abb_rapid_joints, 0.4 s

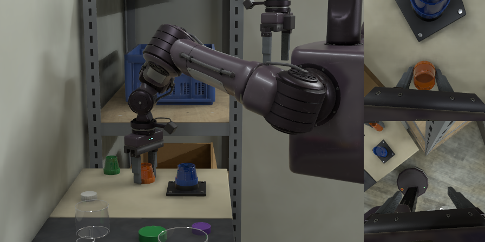R joints 12 146 36 124 -81 71 144, 301 -225 323, 0 0 -100, 0 -100 0, 110. L joints 108 -1 -125 64 -65 31 -28, 573 10 14, 0 0 -100, 8 100 0, 51. Torso joints 618. Base. Camera -328 1260 504, 52 -83 -21, -85 -53 -1
T_ROB_R: MoveAbsJ [11.7,146.4,35.7,123.5,-80.8,71.0,144.0], vmax, fine, tool0;
T_ROB_R: g_MoveTo 110.0;
T_ROB_L: MoveAbsJ [107.9,-1.3,-124.6,63.8,-65.4,31.1,-28.0], vmax, fine, tool0;
T_ROB_L: g_MoveTo 51.2;
Set_torso [617.9];
Set_base [0.0,0.0,0.0];

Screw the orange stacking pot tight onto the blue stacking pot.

T_ROB_L: MoveAbsJ [107.5,-0.3,-120.9,63.3,-69.6,29.3,-15.8], vmax, fine, tool0;
T_ROB_L: g_MoveTo 40.9;
Set_base [0.1,0.0,0.0];
